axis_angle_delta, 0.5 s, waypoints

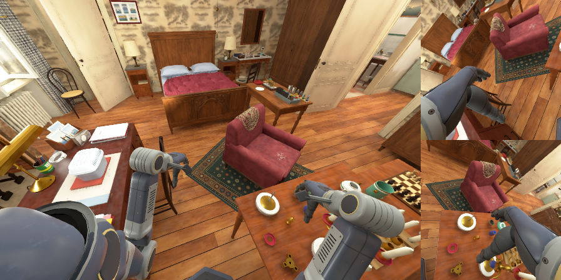R 423 -238 385, 0 0 -100, 100 0 0, 96, tips 15 -12 123, 21 106 124, 4 106 125, -13 107 122, -28 104 102. L 422 241 385, 0 0 -100, -100 0 0, 96, tips 15 12 123, 21 -106 124, 4 -106 125, -13 -107 122, -28 -104 102. Base. Head 16 42. Camera 116 24 892, 72 20 -67, 27 -96 0

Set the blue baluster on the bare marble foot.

right position: -0.1 0.0 0.0; rotation: 0.31 -0.95 -0.09 0.1
left position: -0.1 0.0 0.0; rotation: 0.32 -0.95 0.08 0.1
base: 8.5 1.3 -5.2
